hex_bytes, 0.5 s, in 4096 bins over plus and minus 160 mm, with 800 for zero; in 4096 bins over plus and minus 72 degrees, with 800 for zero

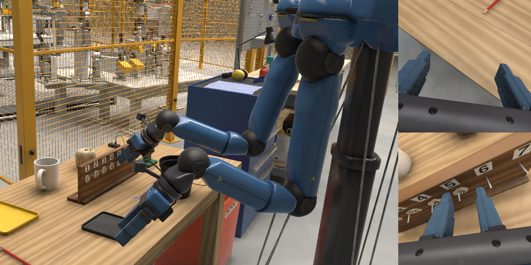R -215 538 1422, -63 73 27, 56 18 81, 34. L -133 512 883, -66 71 -24, -10 24 97, 94. Base. Camera 635, 2 29 96, 100 -8 0

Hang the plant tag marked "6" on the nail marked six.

7D48297797F97D781793E800800800800800800000800800800
